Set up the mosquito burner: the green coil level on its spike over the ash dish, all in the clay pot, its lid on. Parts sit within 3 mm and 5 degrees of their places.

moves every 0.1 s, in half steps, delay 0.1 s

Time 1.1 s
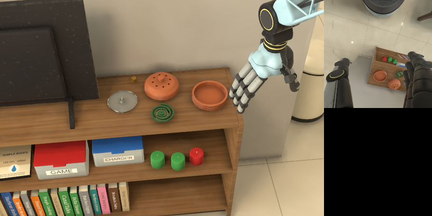C548 R562761500500600500404500471153t500408676i530590678m500590678r470590678e599616421

hold
B504500500
B513500500
B526500500
B540500500
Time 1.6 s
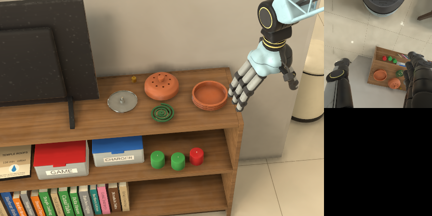C548 R561760503500600500404500471153t500408676i530590678m500590678r470590678e598616423

B551500500
B559500500
B564500500
B567500500
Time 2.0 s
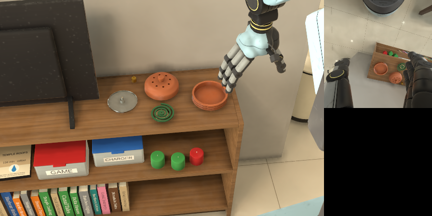C548 R555761524500600500404500471153t500408676i530590678m500590678r470590678e592616441

B566500501
B562500501
B554500500
B545500500
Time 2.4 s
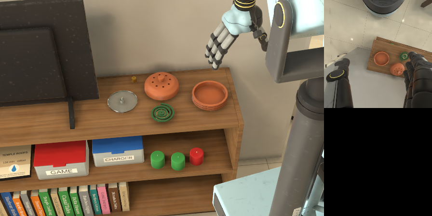C548 R547761549500600500404500471153t500408676i530590678m500590678r470590678e584616467

B533500500
B519500500
hold
hold
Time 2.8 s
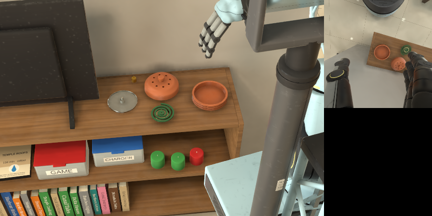C548 R543761560500600500404500471153t500408676i530590678m500590678r470590678e580617480

hold
hold
hold
hold
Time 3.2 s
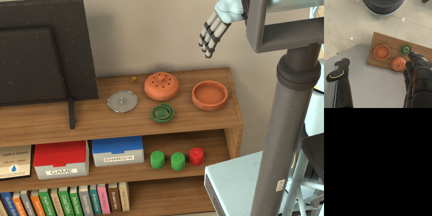C548 R543761560500600500404500471153t500408676i530590678m500590678r470590678e580616481

Ri500502499r500502499
Ri500510495r500510495
Ri500520490r500520490
Ri500523487r500523487
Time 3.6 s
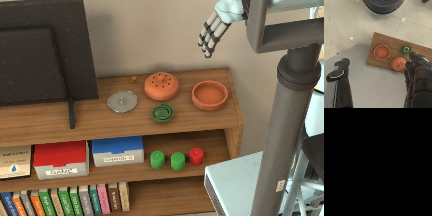C548 R543761560500600500404500471153t500408676i530595676m500590678r470595676e580616480

Ri500525484r500525484
Ri500516489r500516489
Ri500511491r500511491
Ri500504496r500504496
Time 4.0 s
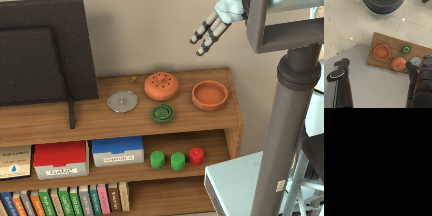C548 R543761560500600500404500471153t500407676i530622660m500590678r470622660e580616480

hold
R492504500500496500500t500503500m500497500
R478512503500490500500t500507500m500494500
R456526506500484500500t500510500m500491500
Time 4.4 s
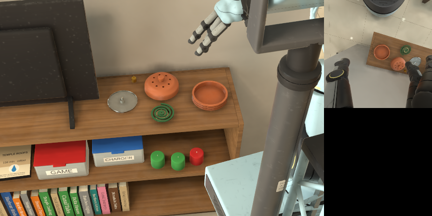C548 R542761560500600500405500469153t500409676i530624657m500588678r470624657e580617481

R433538506498482501500t500511500m500490500
R416548507498480501500t500510499m500489499
R408552508501478502500t500508499m500489499
R406552509501476502500t500507500m500490500
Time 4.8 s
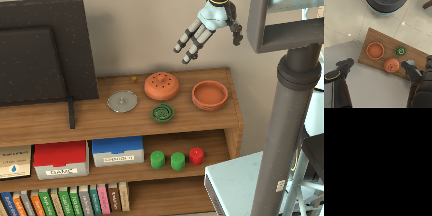C548 R528769561500600499410499457131t500421676i530624657m500575678r470624657e576622489

R406552509501476502500t500506500m500490500
R405554511499476503500t500507500m500489500
R407554510501474502500t500507500m500488500
R407552510501474502500t500508500m500488500
